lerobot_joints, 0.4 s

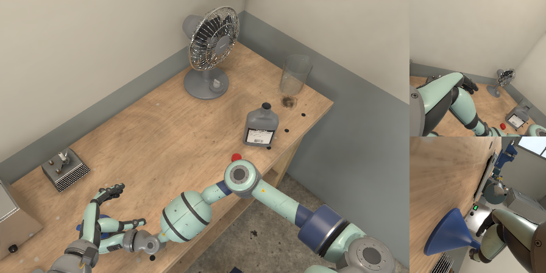R joints 82 4 -112 82 -18 -45 31, 664 157 84, 98 -2 -17, 2 100 0, 18, tips 15 24 124, 15 70 125, 6 43 73, -10 40 65. L joints 119 57 -105 116 107 -25 72, 519 62 353, -12 -86 -49, -99 14 0, 88, tips 15 5 125, 21 -98 126, 4 -98 125, -12 -99 122. Torso joints 415. Camera 208 134 1043, 39 -40 -83, -70 -71 1
{"right_j1.pos": 82.2, "right_j2.pos": 3.8, "right_j3.pos": -111.9, "right_j4.pos": 81.8, "right_j5.pos": -17.9, "right_j6.pos": -45.3, "right_j7.pos": 30.8, "right_grip.pos": 19, "right_thumb_x.pos": 15.3, "right_thumb_y.pos": 23.8, "right_thumb_z.pos": 124.0, "right_index_x.pos": 15.4, "right_index_y.pos": 69.9, "right_index_z.pos": 124.9, "right_middle_x.pos": 6.3, "right_middle_y.pos": 43.3, "right_middle_z.pos": 72.9, "right_ring_x.pos": -9.8, "right_ring_y.pos": 40.5, "right_ring_z.pos": 64.8, "left_j1.pos": 118.9, "left_j2.pos": 57.1, "left_j3.pos": -104.6, "left_j4.pos": 116.4, "left_j5.pos": 106.6, "left_j6.pos": -24.7, "left_j7.pos": 72.0, "left_grip.pos": 91, "left_thumb_x.pos": 15.1, "left_thumb_y.pos": 4.5, "left_thumb_z.pos": 124.7, "left_index_x.pos": 21.3, "left_index_y.pos": -98.4, "left_index_z.pos": 125.8, "left_middle_x.pos": 3.8, "left_middle_y.pos": -98.2, "left_middle_z.pos": 125.4, "left_ring_x.pos": -12.2, "left_ring_y.pos": -98.7, "left_ring_z.pos": 121.7, "t1.pos": 414.8}

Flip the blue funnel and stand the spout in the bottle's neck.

{"right_j1.pos": 81.7, "right_j2.pos": 3.1, "right_j3.pos": -112.6, "right_j4.pos": 79.3, "right_j5.pos": -19.4, "right_j6.pos": -43.9, "right_j7.pos": 32.6, "right_grip.pos": 17, "right_thumb_x.pos": 15.2, "right_thumb_y.pos": 25.0, "right_thumb_z.pos": 124.0, "right_index_x.pos": 15.3, "right_index_y.pos": 68.8, "right_index_z.pos": 124.9, "right_middle_x.pos": 6.2, "right_middle_y.pos": 43.5, "right_middle_z.pos": 73.5, "right_ring_x.pos": -9.8, "right_ring_y.pos": 40.9, "right_ring_z.pos": 65.9, "left_j1.pos": 118.8, "left_j2.pos": 57.1, "left_j3.pos": -104.7, "left_j4.pos": 116.5, "left_j5.pos": 106.4, "left_j6.pos": -24.5, "left_j7.pos": 72.1, "left_grip.pos": 91, "left_thumb_x.pos": 15.2, "left_thumb_y.pos": 4.2, "left_thumb_z.pos": 124.7, "left_index_x.pos": 21.2, "left_index_y.pos": -97.6, "left_index_z.pos": 125.8, "left_middle_x.pos": 3.8, "left_middle_y.pos": -98.3, "left_middle_z.pos": 125.4, "left_ring_x.pos": -12.1, "left_ring_y.pos": -98.9, "left_ring_z.pos": 121.6, "t1.pos": 416.3}
